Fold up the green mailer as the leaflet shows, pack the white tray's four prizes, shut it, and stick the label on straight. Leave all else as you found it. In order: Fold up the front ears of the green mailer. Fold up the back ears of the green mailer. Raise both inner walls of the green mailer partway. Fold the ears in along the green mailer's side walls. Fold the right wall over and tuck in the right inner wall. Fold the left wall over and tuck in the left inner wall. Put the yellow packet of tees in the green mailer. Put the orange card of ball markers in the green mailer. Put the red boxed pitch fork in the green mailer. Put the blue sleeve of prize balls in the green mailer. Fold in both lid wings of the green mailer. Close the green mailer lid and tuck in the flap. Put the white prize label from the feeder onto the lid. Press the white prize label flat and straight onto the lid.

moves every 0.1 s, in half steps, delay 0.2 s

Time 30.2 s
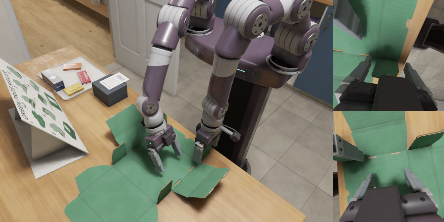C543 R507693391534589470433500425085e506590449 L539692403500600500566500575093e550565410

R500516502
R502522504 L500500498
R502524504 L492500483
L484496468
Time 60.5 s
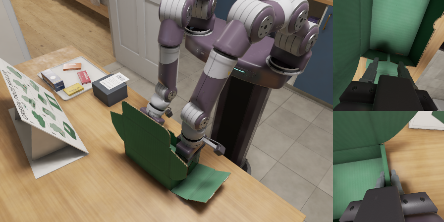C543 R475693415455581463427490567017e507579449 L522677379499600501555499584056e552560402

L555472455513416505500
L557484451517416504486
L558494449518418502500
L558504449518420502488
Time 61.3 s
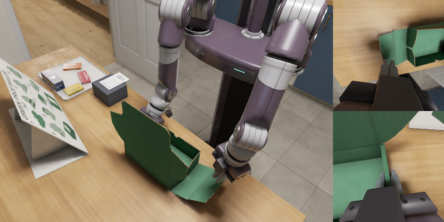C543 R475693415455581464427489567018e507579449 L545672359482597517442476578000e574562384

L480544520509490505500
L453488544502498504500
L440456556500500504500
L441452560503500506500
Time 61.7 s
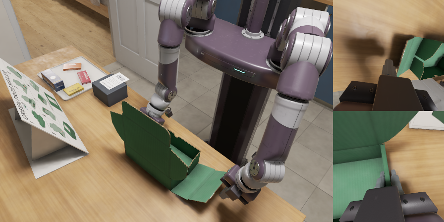C543 R475693415455581464427489567018e507578449 L545684358474594524430465563000e574570380

L439458560507502507500
L437470562509502507500
L435486562509502509500
L442498553509502511521
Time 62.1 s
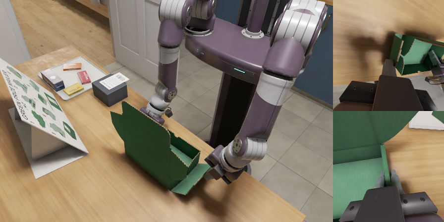C543 R475693415455581464427489567018e507579449 L532674370470592526432460561000e567562388

L457516541509500509500
L471530530507500507540
L477542525505502505527
L475548525500502500528
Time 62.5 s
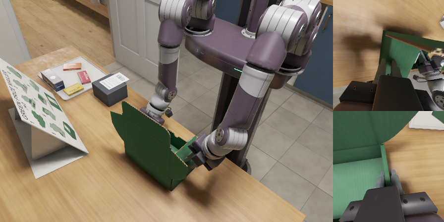C543 R475693415455581464427489567018e507578449 L521676380465588532434453559035e562566390

L481538522488500487500
L492522513479500478496
L499514506475502473500
L502516500472502471493
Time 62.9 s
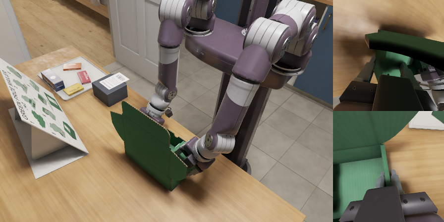C543 R475693415454581464427489567018e507578449 L516684384469591528432458561070e555570394

L503520496472502471500
L505524495474500471491
L505528493477500477500
L507534493482500484491
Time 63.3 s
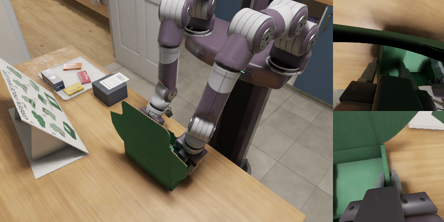C543 R475693415454581464427489567018e507578449 L517688384489599510427485566050e547570401

L507534493
L507528495498502496496
L509516493
L511506493498500500492
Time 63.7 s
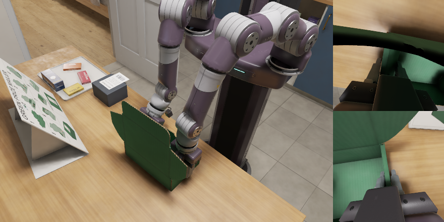C543 R475693416454581464427489567018e507578449 L518694383499600501426499567038e544575402

L507500495
L509500493498500498490
hold
L505502495498500498490
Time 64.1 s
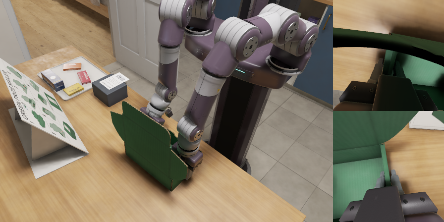C543 R476693415455581464427489567018e508579449 L519695382499600501426499567029e544576401

L504504498498500498490
L502504498498500498490
L502504500498500496491
L500504500498502496492
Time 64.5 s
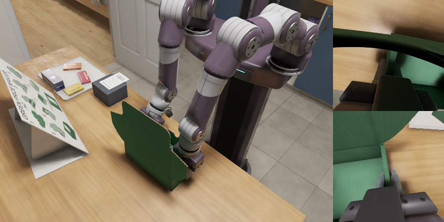C543 R476693415455581464427489567018e507579449 L520695381498600501426498567017e545576400

L500500500498502498492
L500496502498500498492
hold
L497494504500500500493
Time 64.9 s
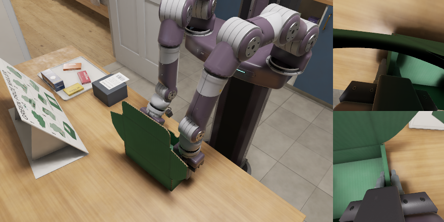C543 R476693415455581464427489567018e507579449 L520695381499600500426499567013e545575401

L497494504500502500493
L497496504500502500494
hold
hold
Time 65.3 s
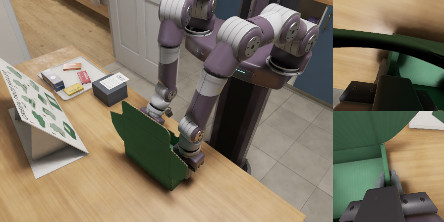C543 R475693415455581464427489567018e507578449 L520695381500600499426501567013e544575401

hold
hold
L500496502500500502510
L500496500500500502507
L500496498491500511500
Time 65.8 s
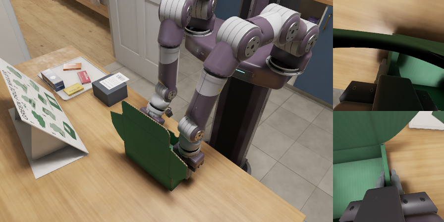C543 R475693416454581464427489567018e508578449 L520695381500600500426500567023e545575401

L496492497483500524500
L495490495479500529500
L493488495477500529500
L493490495475500525500
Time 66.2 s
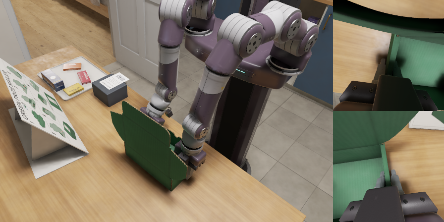C543 R476693415454581464427489567018e507579449 L519694380488599491426497567020e546572402

L495490495472498521500
L497492492468498516500
L499492490465500510500
L501496488463502507500
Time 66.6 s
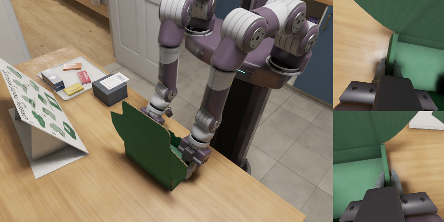C543 R476693415454581464427489567018e507579449 L518692379471592472426497567021e546572405

L501498488462502505500
L503500492476500501497
hold
L503502496498500498497
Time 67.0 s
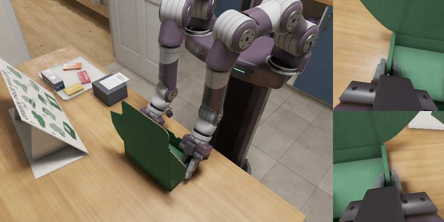C543 R475693415454581464427489568018e508579448 L518691378466580451427510567021e543576410

hold
L502502496500498498497
hold
L502502498498500500497
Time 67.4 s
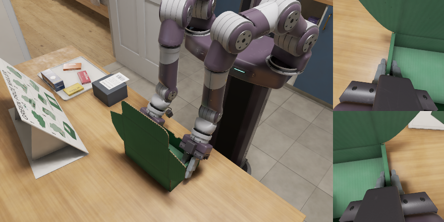C543 R475693415454581464427489568018e508579448 L518691377466579449427512567018e543576410

L502502498498500500500
L502506498
L502514498
L502520498
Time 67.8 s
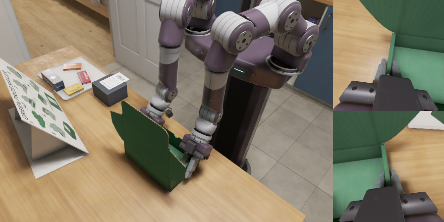C543 R475693415454581464427489568018e508579448 L518691377466579449427511567017e543576410

L504520500
L506518499
L506520501
L506524501
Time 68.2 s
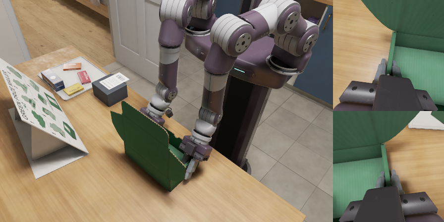C543 R475693415454581464427489568018e508579448 L518693377465579450427511567018e542578410

L506526501
L506526501
hold
L506524501
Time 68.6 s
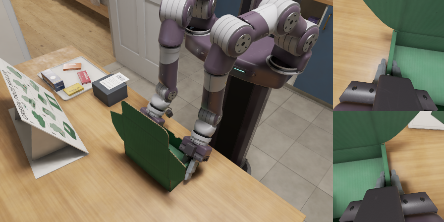C543 R475693415454581464427489568018e508579448 L518693377466580450427511567018e542578410

hold
hold
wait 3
R501516506 L506524501494500501491
R501518506 L506524501494500501491
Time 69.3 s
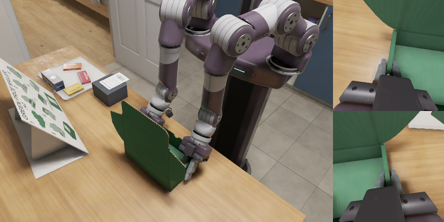C543 R475693415454581464427489568018e508579448 L518694377467580451427511567017e542578409

R501522506 L506524501494500501491
R501522506499498506516 L506520501494500501517
R500504504495498507500 L504504500
R502482500493498505500 L500484498496500500500
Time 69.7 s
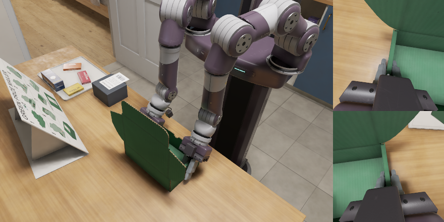C543 R475693415454581464427489568019e508579448 L518694377467581451426510567033e543578409

R504464498495500493500 L496466502510500503500
R508456499499500478500 L499456510526498501500
R510464503503500473500 L502456514534498498500
R508472503503500477500 L502458514538500495500
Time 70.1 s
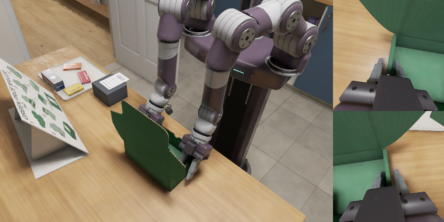C543 R476688415461584463427495568034e507572452 L518688378468585459426504567034e546570408

R506478501504500479500 L505462509535502486500
R504480502506500479500 L509462505527502477500
R503474506514500480500 L509466505523502473500
R503466508520498481500 L507470505523500473500
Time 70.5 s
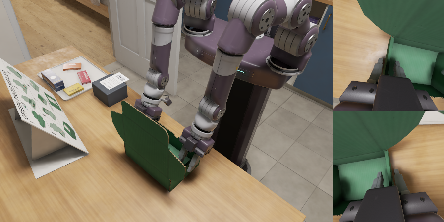C543 R478682415475591466427505568034e504565456 L519679380476595481426495567034e551559406

R504470502518498484500 L506480503517500478500
R504482500515500490500 L504488502510500485500
R508494503511498493500 L502492502507500489500
R508496503509498493500 L502492504507500491500
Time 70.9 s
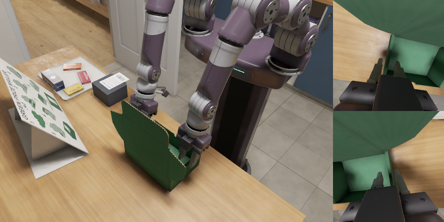C543 R478676416486596477427506568034e500557453 L520675380491599493426498567034e551556406

R503492506512500497500 L504492503507500491500
R499492508512502497500 L504494503507500491500
R499492506511500495500 L502494502507500493500
R500486504517500490500 L502494502505500495500
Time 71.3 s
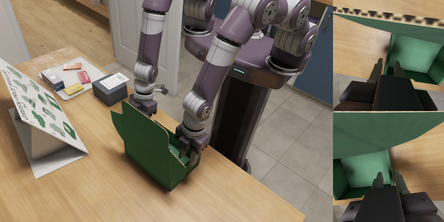C543 R479675417490598485427503568034e500556451 L520673381498600498426499567034e551557405

R503480506525500487500
R505484505519500490500
R504494503507500495500
hold
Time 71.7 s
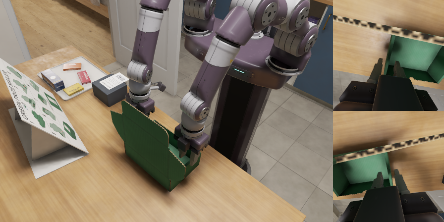C543 R479672418498600498427500568034e499556450 L520673381500600501426499567034e551557405

hold
hold
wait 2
R471490544500502500507 L540486483
R440482588500504500513 L578472464
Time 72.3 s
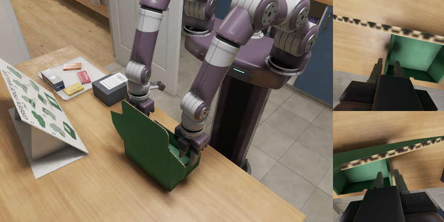C543 R479672418499600499427500568034e499556450 L520673381500600501426499567034e551557405

R426484604500506500500 L596474458
R424490602500506500506 L598484458498500498500
R419492596500506500500 L597492456
R415492595502506500507 L597496454
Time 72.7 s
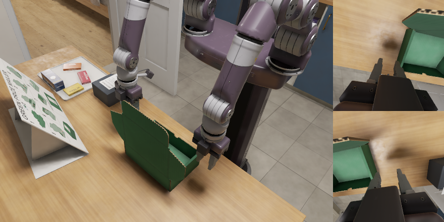C543 R464670438499600498429500570053e488551463 L539668372499600500426499567034e562551399

R415490597502506502500 L599496452
R417488599502506502506 L599494454500498498500
R417490599502506502500 L599492454
R417498599502506502506 L591494457
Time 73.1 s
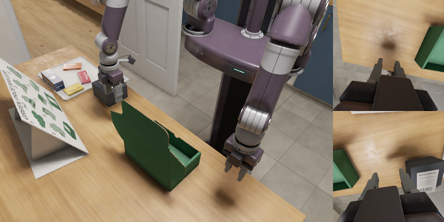C543 R446668458499600499432501573066e478551477 L559667361499600500425499567034e576549392

R417510597500506502500 L557496473
R422518590500506502500 L523500491
R450514556
R483504522502502502500
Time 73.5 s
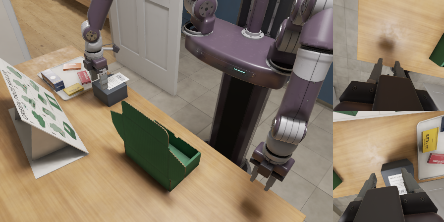C543 R428669478499600498435501576072e468556491 L572667355500600500425500566034e584549388

hold
hold
hold
hold
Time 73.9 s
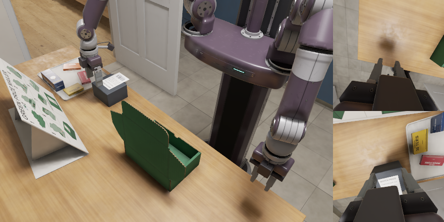C543 R426670481499600499436500577072e467557492 L572667355500600500425500566034e584549388

L500498502
hold
hold
hold
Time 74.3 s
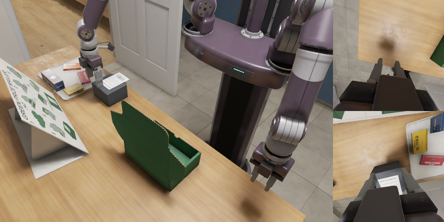C543 R426670481499600499436500577072e467557492 L572667355500600500425500566034e584549388

B502496499
B506486498
B512472497
B517460496
B521452495
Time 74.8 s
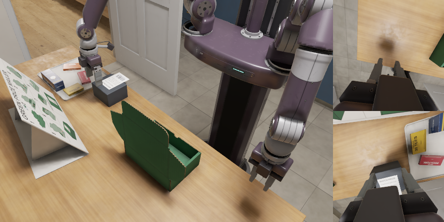C543 R423669482498600500436499577072e461557495 L569667356500600500425500567034e577549390

B521451495
B519455495
B515465496
B510479498
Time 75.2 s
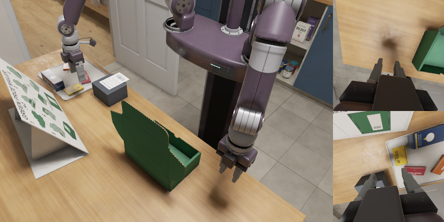C543 R400671492499600499437500578072e440557503 L544667364501600500427501568034e554549398

hold
hold
hold
hold
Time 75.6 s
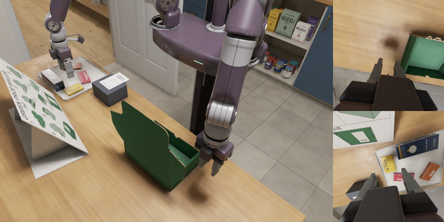C543 R393670496499600499438500578072e435556506 L536667367500600500427501568034e549549399

hold
hold
hold
hold
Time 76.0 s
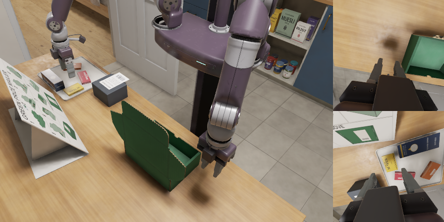C543 R393670496499600499438500578072e435557506 L536667367500600500427500568034e548549399

R503534506500494500500
R497574512500490498500
R496592515502488498500
R496586515502488500500
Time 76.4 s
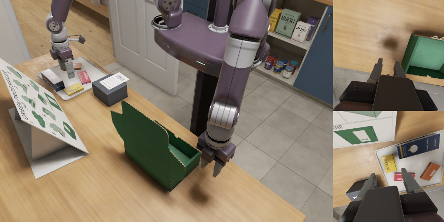C543 R393675496499600500436500576072e432563506 L537667367500600500427500568034e549549399

R501570510500492500500
R504552503
R504532502
R502514500
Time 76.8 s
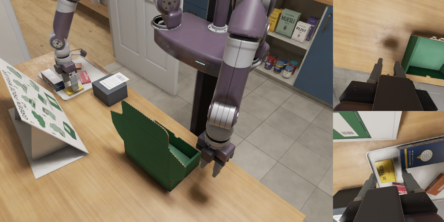C543 R392693499501600500431500572072e427577506 L536667367500600500427500568034e549549399

R500504500
hold
R502498502
R502498502500500502472
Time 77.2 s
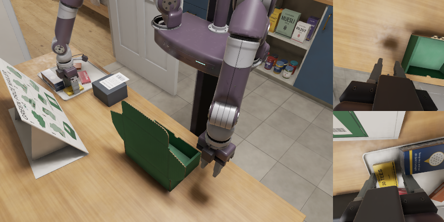C543 R392696498500600500431500572072e427579506 L536667367500600500427500568034e549549399

hold
hold
hold
hold
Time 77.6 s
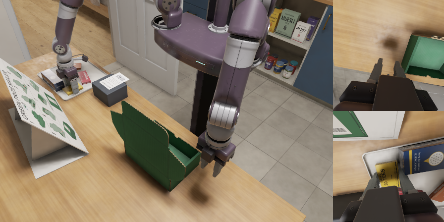C543 R392696499499600500431499572054e427578506 L536667367500600500427500568034e549549399

hold
R509466477
R520436449
R535438423
R547456404500498498500
R556466399
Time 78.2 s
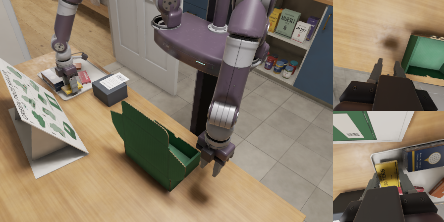C543 R395688491499600500431499572054e431570499 L536667367500600500427501568034e549549399

R563468404
R572464413
R581462420
R590462427
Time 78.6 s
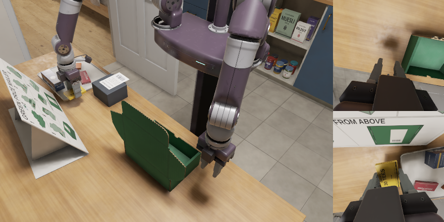C543 R407681470499600501430499572054e440562486 L536667366500600500427500568034e549549399

R597464434500498498500
R602468441
R604470447
R607472451
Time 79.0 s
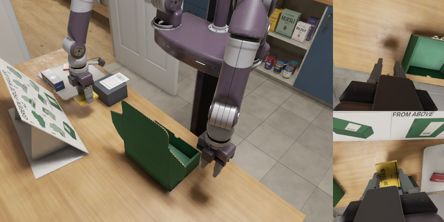C543 R426673454499600501430499571054e454554476 L536667367500600500427500568034e549549399

R607476455 L500498502
R609480453
R609486451
R609492449500498498500
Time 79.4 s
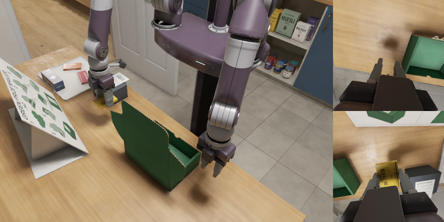C543 R449668444499600500430499571054e469548469 L536667366500600500427500568034e549549399

R604496443
R599504434
R592512428
R583518418
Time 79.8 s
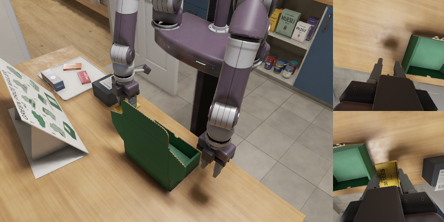C543 R471667431499600501429499570054e484549461 L536667366500600500427500568034e548549399

R570528413
R553550423498498498500
R535572441
R518594468
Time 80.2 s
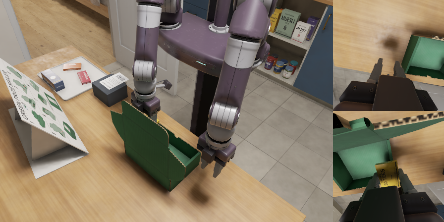C543 R488672413500600501429499570054e494560451 L536667366500600500427500568034e548549399

R505602491
R500576502496500500500
R500538504
R502514504
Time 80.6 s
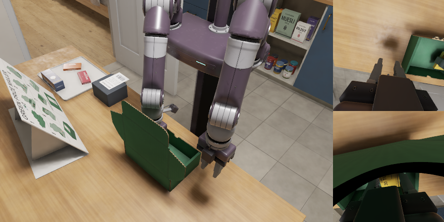C543 R491692407500600501428499570054e495578445 L536667366500600500427500568034e548549399

R500508504500500500514
hold
hold
hold
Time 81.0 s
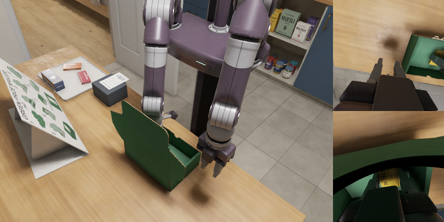C543 R491696407500600500428500570068e495580445 L537667366500600500427500568034e548549399

R500498502
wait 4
R498498504
hold
hold
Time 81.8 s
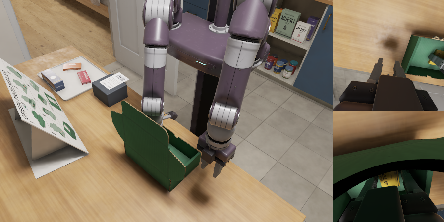C543 R491696407500600500428500570068e495580445 L536667366500600500427500568034e548549399

hold
R500444502
R497390506
R485382526500502500500
R470404550500506500500
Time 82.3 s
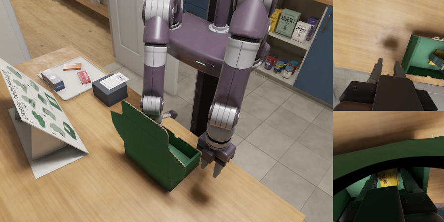C543 R491688407500600500428500570068e495570448 L536667366500600500427500568034e548549399

R447434577502510500500
R431462597502510500500
R424478608502512500500e445450543 Le500502500
R421482610502512500500
